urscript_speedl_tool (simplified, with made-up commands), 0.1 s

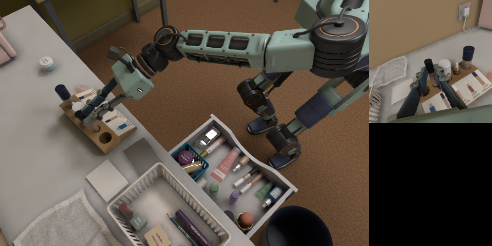R -266 584 371, -79 44 -43, -47 1 88, 20. Base. Camera 921, -2 86 50, 100 3 0

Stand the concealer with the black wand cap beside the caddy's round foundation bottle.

speedl(in_tool([-0.022, -0.006, -0.013, 0.00, 0.25, 0.01]), a=5)
rq_move(231)
set_base([0.000, 0.000, 0.00])
